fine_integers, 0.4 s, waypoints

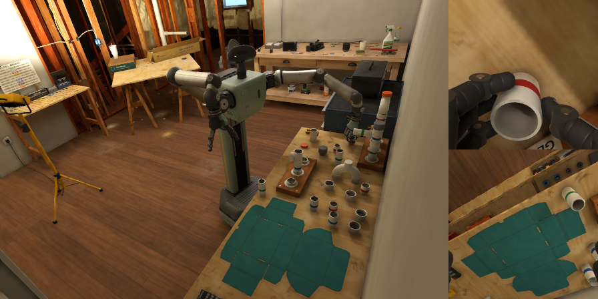R 404 -497 400, 16 -1 -99, 14 99 1, 126, tips 0 -75 145, 23 74 147, 0 74 147, -23 74 147. L 641 435 43, 0 0 -100, 46 89 0, 35, tips 0 23 143, 23 -16 144, 0 -30 147, -23 -21 145. Base. Camera 1309 -1167 1102, -67 50 -55, 66 74 -13
40382,-49693,40037,2073,29704,-36,12610,0,-7533,14508,2303,7365,14673,0,7366,14673,-2303,7366,14673,64092,43545,4287,7439,30513,-62,3529,0,2266,14345,2303,-1609,14386,0,-3033,14713,-2303,-2131,14513,0,0,0

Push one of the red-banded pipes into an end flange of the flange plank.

40390,-49691,40040,2073,29704,-26,12610,0,-7529,14510,2303,7361,14675,0,7361,14675,-2303,7360,14675,64079,43553,4504,7305,30501,0,2029,0,692,13867,2303,-1467,14483,0,-784,14111,-2303,-1350,14325,-26,-15,-2
